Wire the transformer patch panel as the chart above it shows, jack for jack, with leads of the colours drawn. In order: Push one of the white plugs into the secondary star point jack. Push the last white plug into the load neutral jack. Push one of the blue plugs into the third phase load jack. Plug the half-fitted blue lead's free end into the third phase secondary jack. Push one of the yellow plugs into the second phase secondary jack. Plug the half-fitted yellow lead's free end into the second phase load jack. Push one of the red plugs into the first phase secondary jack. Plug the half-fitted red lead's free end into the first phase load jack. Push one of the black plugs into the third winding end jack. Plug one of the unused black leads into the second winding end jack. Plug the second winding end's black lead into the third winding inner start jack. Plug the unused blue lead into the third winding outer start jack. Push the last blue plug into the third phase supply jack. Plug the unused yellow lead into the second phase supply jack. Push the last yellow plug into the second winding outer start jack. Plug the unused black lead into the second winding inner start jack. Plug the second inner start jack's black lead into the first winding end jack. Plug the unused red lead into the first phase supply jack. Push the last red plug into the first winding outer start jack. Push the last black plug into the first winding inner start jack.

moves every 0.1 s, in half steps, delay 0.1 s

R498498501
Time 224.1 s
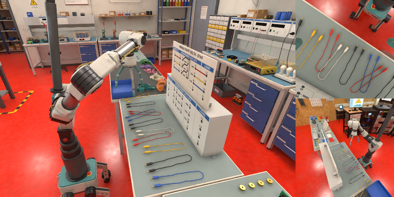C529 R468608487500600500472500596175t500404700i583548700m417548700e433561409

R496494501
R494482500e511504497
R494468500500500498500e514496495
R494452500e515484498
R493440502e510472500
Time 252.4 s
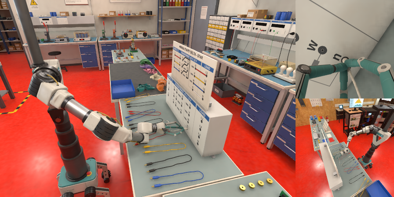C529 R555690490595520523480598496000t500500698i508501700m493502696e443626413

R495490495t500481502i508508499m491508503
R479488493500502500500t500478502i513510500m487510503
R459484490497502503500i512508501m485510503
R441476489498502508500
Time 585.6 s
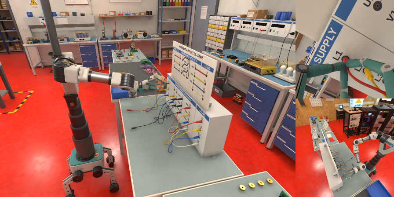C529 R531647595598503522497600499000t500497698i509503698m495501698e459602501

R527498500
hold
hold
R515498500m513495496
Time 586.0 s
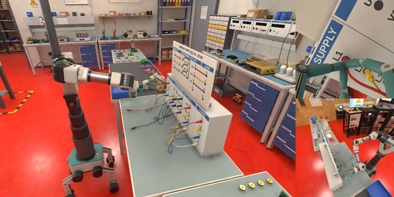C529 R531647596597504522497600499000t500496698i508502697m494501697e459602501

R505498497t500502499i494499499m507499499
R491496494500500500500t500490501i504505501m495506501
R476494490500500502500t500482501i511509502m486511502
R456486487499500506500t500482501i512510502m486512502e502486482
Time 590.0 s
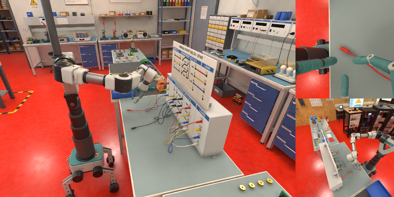C529 R466673566453586519580550467035t500476700i521512700m479512700e458593473

R484520508501496504500t500504499i495497499m505497499e501512511
R469542515504490509500t500515495i482489493m518489493e501524519
R455566522505486514500t500504499i495497498m505497498
R450576527506486516500t500496502i505503502m496502502
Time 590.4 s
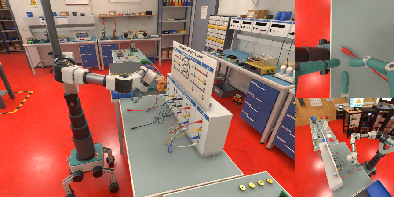C529 R463677567450585518579553470010t500487697i509505696m491505696e458594474

R451578525504486516500i509505504m491505504
R453576523505488514500
R463568517
R470562511
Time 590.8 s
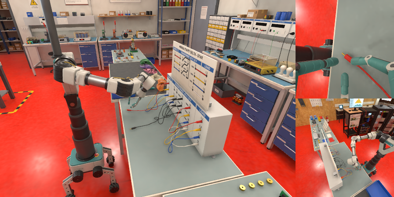C529 R455689571442580516576561478028t500480700i517510700m483510700e458603480

R480552507
R486542505
R491534502
R496526501
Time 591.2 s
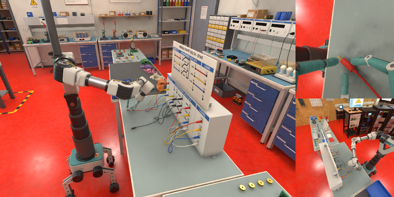C529 R452698572441579516576561479028t500480700i517510700m483510700e457609483

hold
R498508501
hold
Ri501503501
Rm500504501
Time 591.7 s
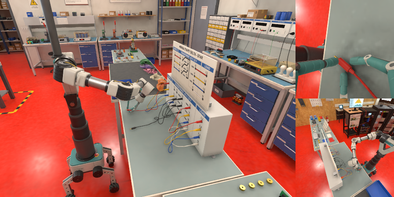C529 R452700572441579516576561479026t500480700i517508699m482508699e456611483

Ri501504501
Ri474487489m526487489
hold
Rm520490491
Ri482499494m518499494
Ri483501495m518500495
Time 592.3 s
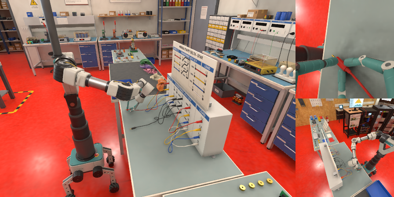C529 R452701572441579516576561479015t500479700i510499695m489499696e456611483

Rt500499500m518500494
Rt500501500i483499494
hold
hold
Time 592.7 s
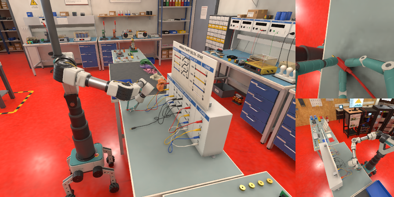C529 R452701572441579516576561479015t500479700i510501696m489501696e456611483

hold
R500478500500500498500e503484495
R504456499501498494500e506470485
R515432498504496483500e509448471
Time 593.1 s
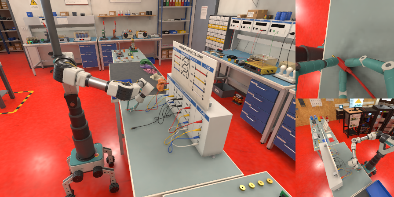C529 R452700572441579516576561479015t500480700i510501696m489502696e456611483

R524418494505492472500e508440461
R540404489507486456500e506426452
R553398486508482442500
R567394486508474428500
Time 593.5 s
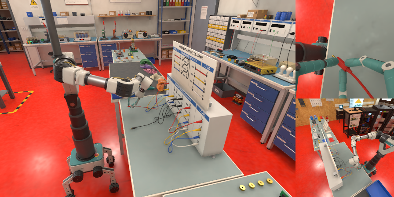C529 R457689571452586516585551483015t500480700i510501696m489502696e458601478

R577394482506468417500
R583398482506450411500
R585406482501432412500e491436461
R580418485495414420500e491444469
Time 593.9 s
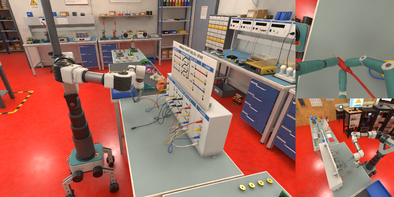C529 R471673568490598515599510501015t500480700i510501696m489502696e457588469

R574430485487404429500e492454475
R567442488476398438500e492458482
R561450486468394445500e495464488
R556456489463392452500e495464488
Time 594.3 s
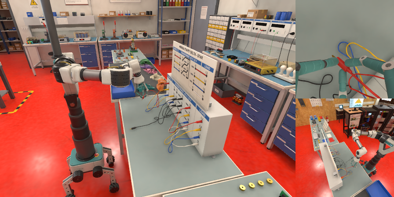C529 R487661565524596515582471550015t500480700i510501696m489502696e456579465

R552462490457392456500e494466490
R548468491454392460500e493462494
R546470491450392463500
R543472492447392466500
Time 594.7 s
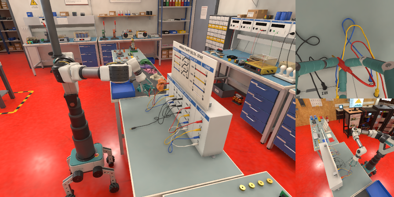C529 R497655563540591514529473592015t500480700i510501696m489502696e455573464

R541474492442392467500
R543476492440394468500e494462500
R545476495439394470500e493456504
R547478495437396472500e494456509
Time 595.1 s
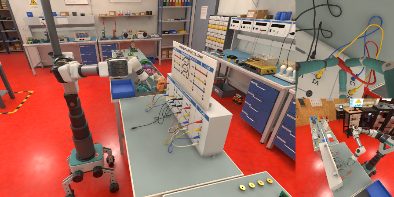C529 R505650561548586514467503594015t500480700i510501696m489502696e454567464

R551478494435398471500e493456511
R557480496433398471500
R563482497433402471500e499480512
R568486500439410472500e503500511
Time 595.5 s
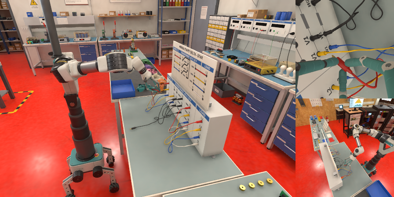C529 R514647560554583513425539554015t500480700i510501696m489502696e453559466

R571492503444422476500
R569498505455438481500
R564502508467454485500e509512521
R555504510478470490500e513532516
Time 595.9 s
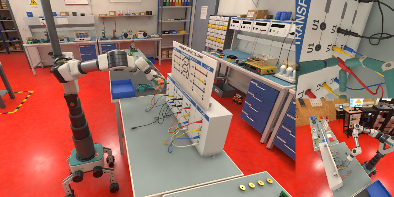C529 R526646560559580513419559500015t500480700i510501696m489502696e454558469

R545506509487484495500
R529504507
hold
R501498502500498498500
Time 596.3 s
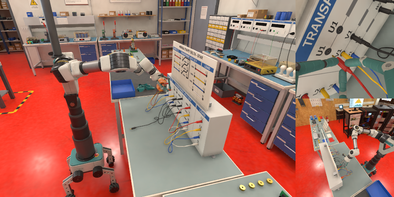C529 R535647562560579513423561484015t500480700i510501696m489502696e456562472

hold
hold
R498498501
R500496502
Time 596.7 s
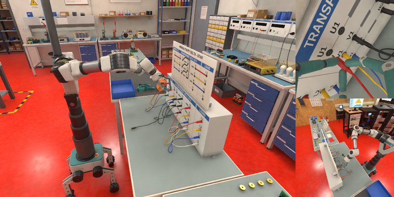C529 R536647562560579514423562483015t500480700i510501696m489502696e456562472

R503496503500500502500
R508496502
R509496504
R511496505498500501500
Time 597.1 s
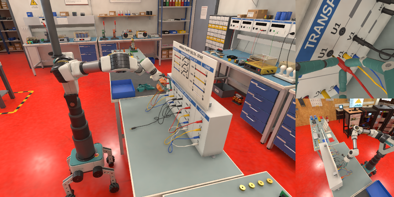C529 R537647562560579514423561483015t500480700i510501696m489502696e456562473

R511498505
R511496505
R513496505500500500500
R513496505
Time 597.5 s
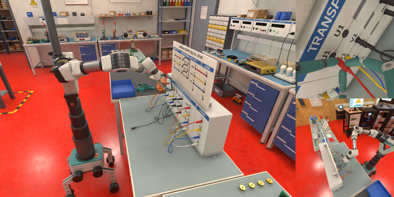C529 R539647562559580513422560482015t500480700i510501696m489502696e456562474

R516496504
R516496504
hold
hold
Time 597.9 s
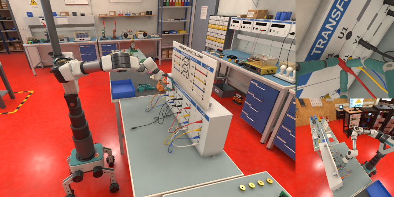C529 R541647563559580513422560482015t500480700i510504696m490504697e457562476

hold
hold
hold
R500500500504500483500t500502499i503504502m497503502
R498504500507500463500t500509498i495499500m505499500
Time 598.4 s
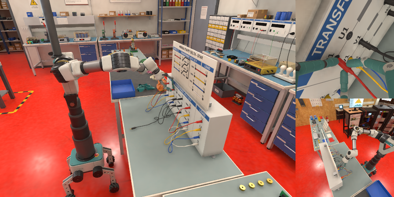C529 R541647563559580513422560482016t500480700i510504696m490504697e457562476

R494508499512500445500t500517494i483491494m517491494
R488510499514500435500t500524490i471483485m530483485
R484510498517500432500t500493503i505504502m497504502
R477516500517498430500t500485507i507508504m495508503e498624468
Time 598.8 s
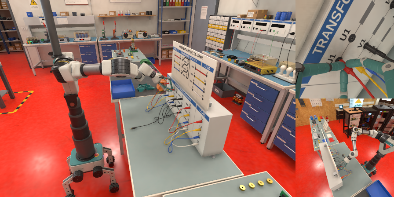C529 R542647563576563516439578486002t500496694i508501696m490502697e457571471

R467518498518498428500t500484506i508510504m494509503e492634473
R462522497517498430500t500497501i504505502m496506502e489632485
R460516496516498436500t500502499i500499500m499500500e490610500
R464514497513498448500i498498499m502498499
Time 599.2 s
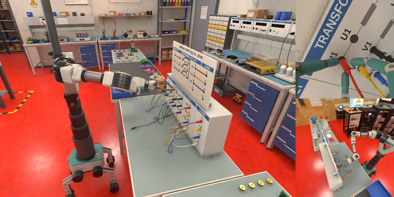C529 R540647562594528520473596493026t500481700i516511701m484510700e457590467

R473508500509498465500i498498499
R484504500505500481500
hold
hold
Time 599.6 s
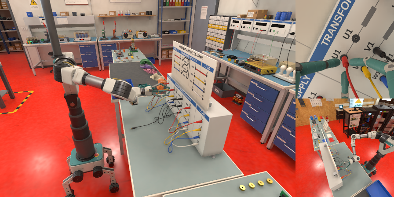C529 R536648562597505522495600499021t500483700i514509700m486509699e456601468

hold
hold
Rt500505500i495497500m504497500
hold
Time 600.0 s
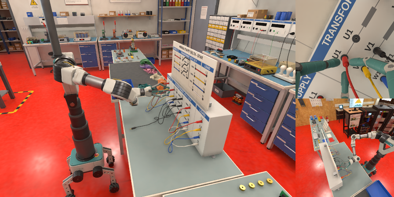C529 R536648562598503522497600499020t500484699i514508700m486509699e456602468

Rt500505500i495497500m504497500
R498498501t500505500i495497500m504498500
Rt500505500i495497500m504498500
Rt500505500i499499500m504498500
